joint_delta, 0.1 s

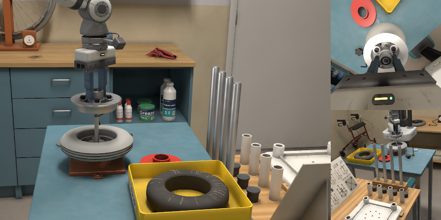R joints -26 23 94 0 62 -110, 546 236 211, 0 0 -100, -70 -72 0, 38. Torso joints 489. Base. Camera 511 -932 534, 18 94 -30, 98 -18 4

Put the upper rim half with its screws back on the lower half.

R499502505500492501488
